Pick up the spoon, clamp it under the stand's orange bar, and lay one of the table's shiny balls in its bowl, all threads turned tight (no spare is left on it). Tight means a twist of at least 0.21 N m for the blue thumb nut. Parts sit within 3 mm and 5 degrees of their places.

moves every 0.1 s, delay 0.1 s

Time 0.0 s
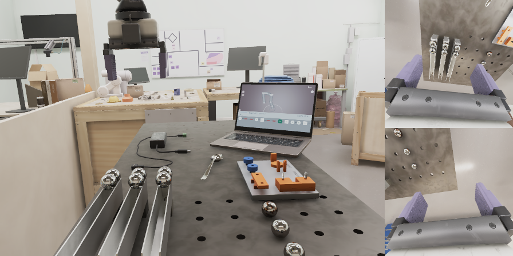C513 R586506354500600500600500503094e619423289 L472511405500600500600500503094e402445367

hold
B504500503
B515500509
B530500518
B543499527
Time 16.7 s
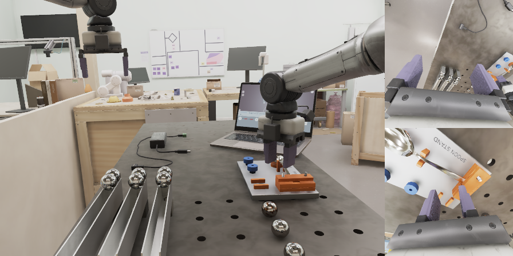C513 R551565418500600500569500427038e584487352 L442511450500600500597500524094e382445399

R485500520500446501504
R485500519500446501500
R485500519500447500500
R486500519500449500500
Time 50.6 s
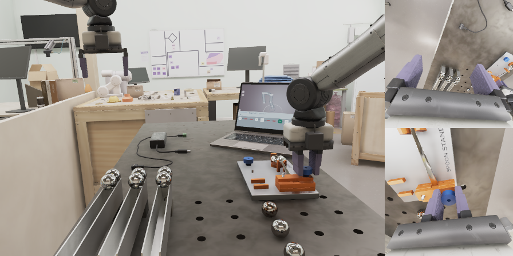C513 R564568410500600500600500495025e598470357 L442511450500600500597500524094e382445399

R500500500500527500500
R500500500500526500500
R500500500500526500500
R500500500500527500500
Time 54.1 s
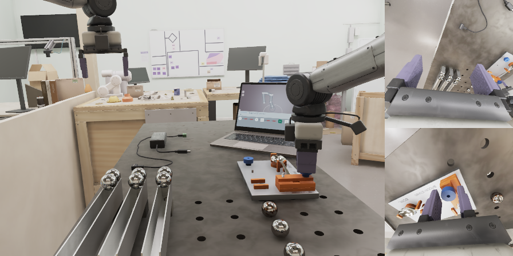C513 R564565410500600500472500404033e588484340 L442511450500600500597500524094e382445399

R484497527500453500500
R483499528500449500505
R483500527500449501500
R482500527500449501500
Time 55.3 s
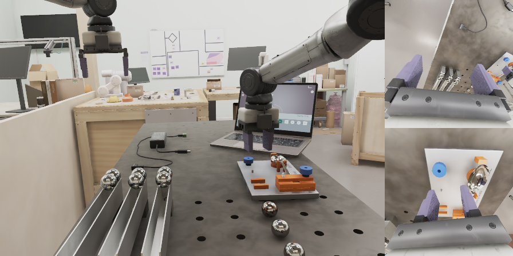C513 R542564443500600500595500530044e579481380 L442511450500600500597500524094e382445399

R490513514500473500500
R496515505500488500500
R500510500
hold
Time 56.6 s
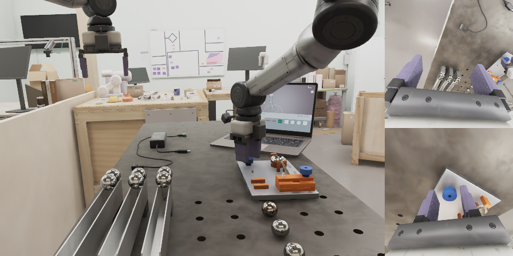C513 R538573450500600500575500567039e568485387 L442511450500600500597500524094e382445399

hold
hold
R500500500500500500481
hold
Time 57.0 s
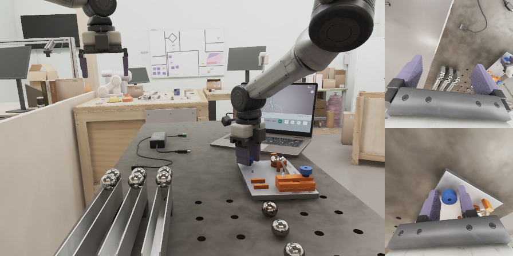C513 R538575449500600500575500567037e567485387 L442511450500600500597500524094e382445399

hold
hold
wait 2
R500492500
R500482499500498500500
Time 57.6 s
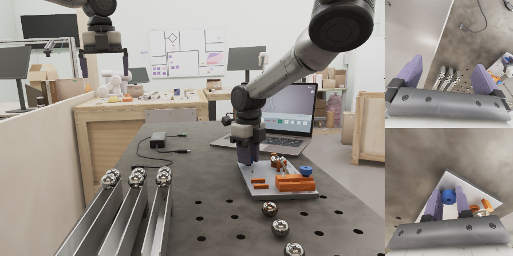C513 R538575450500600500575500567027e567485387 L442511451500600500597500524094e382445399

R502473495500489500500
R504471490500477500500
R506480483500464500500
R506493478500454501500
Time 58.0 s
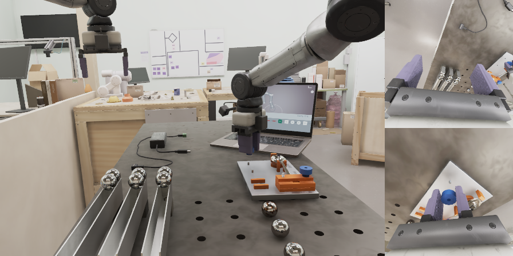C513 R538566448500600500566500575027e575480385 L442511450500600500597500524094e382445399

R507500475499448500500
R508501475499448500500
R508500476500448500500e517482498
R508500475500448500500
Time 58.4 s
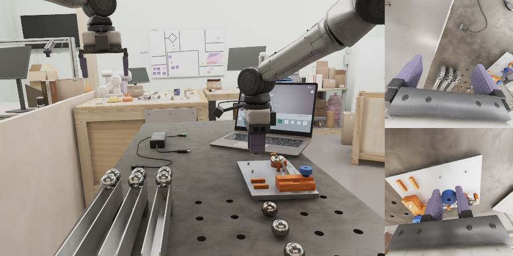C513 R542563438500600500495500600027e584474383 L442511450500600500597500524094e382445399

R508500476500448500500
R507500476499447500500
R507500476499447500500
R508500476500447500500
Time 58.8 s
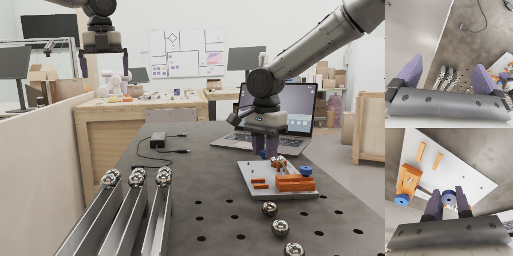C513 R545563427500600500426500568027e590466381 L442511450500600500597500524094e382445399

R508500476500448501500
R507500476500448500500
R507500477500451500500
R506500479499456500500
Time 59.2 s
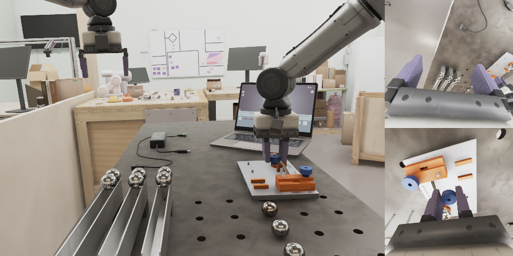C513 R548563417500600500400500496027e595461380 L442511450500600500597500524094e382445399

R505503485499468500500
R503505491500479500500
R501504496500490500500
hold
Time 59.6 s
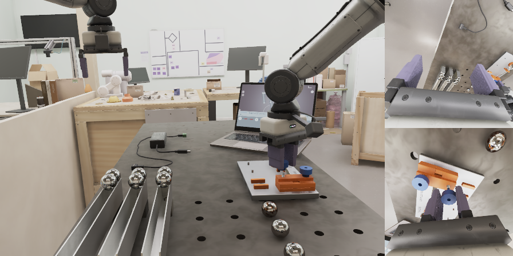C513 R550564410500600500414500449027e597458379 L442511450500600500597500524094e382445399

R500500500
hold
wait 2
R500503500
R501505499
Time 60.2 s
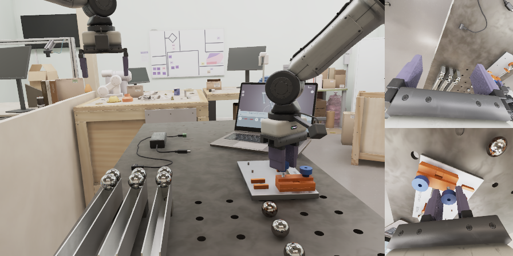C513 R550564410500600500415500447027e597458379 L442511450500600500597500524094e382445399

R501506499
R501506500
hold
hold
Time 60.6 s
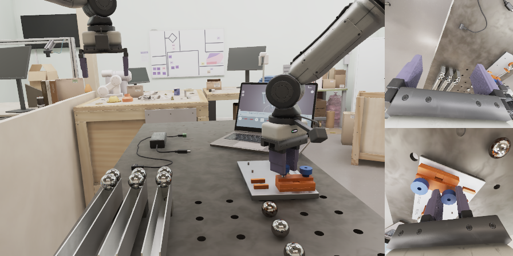C513 R551567410500600500415500447027e596460379 L442511450500600500597500524094e382445399

hold
R500501500500507500500
R500501500500518500500
R500501500500535500500
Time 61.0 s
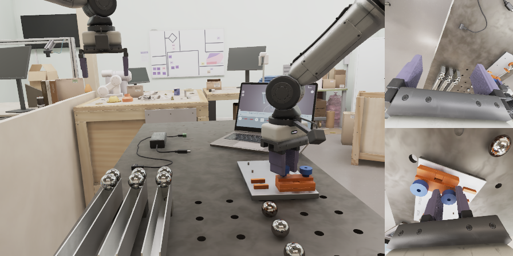C513 R551567410500600500412500453027e596460379 L442511450500600500597500524094e382445399

R500501500500550500500
R500502500500557500500
R500502500500559500500
R500501500500559500500
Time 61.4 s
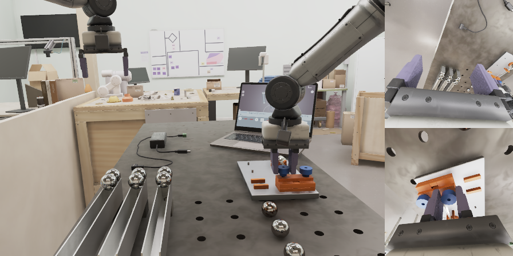C513 R551567410500600500401500512027e596462376 L442511450500600500597500524094e382445399

R500501500500559500500
R500501500500560500500
R500501500500559500500
R500502500500559500500
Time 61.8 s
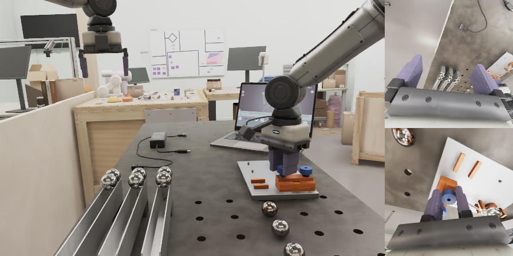C513 R551567410500600500455500589027e596464372 L442511450500600500597500524094e382445399

R500502500500559500500
R500501500500559500500
R500501500500559500500
R500501500500559500500
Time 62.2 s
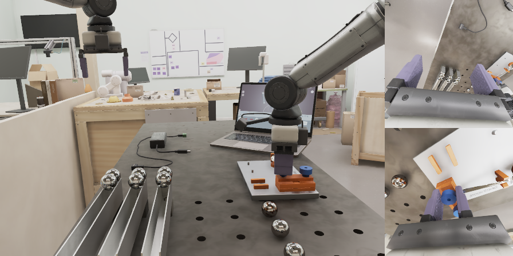C513 R551567410500600500538500592027e596468367 L442511450500600500597500524094e382445399

R500501500500559500500
R500501500500559500500
R500502500500559500500
R500501500500559500500
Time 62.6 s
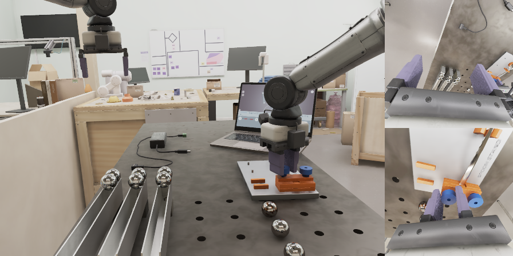C513 R551567410500600500595500531027e595472361 L442511450500600500597500524094e382445399

R500501499500559500500
R500501499500559500500
R500501500500559500500
R499501500500559500500
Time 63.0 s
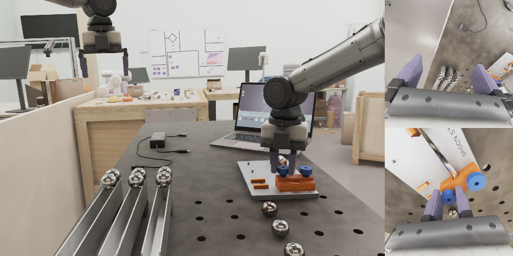C513 R551567410500600500585500447027e592478353 L442511451500600500597500524094e382445399

R499501500500558500500e484519480
R499501500500558500500
R499501500500557500510
R499501500500546501506
